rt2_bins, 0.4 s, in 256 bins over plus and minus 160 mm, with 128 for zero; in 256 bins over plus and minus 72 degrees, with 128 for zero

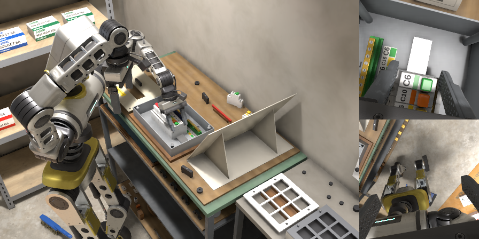R 298 -167 533, 0 0 -100, 0 -100 0, 110. L 373 229 84, 32 -32 -89, -72 -70 -1, 55. Base. Camera 664 -1083 1281, -16 74 -66, 98 19 -3

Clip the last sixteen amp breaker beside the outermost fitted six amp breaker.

0 128 128 128 128 128 128 0 150 139 177 129 129 129 107 128 128 128
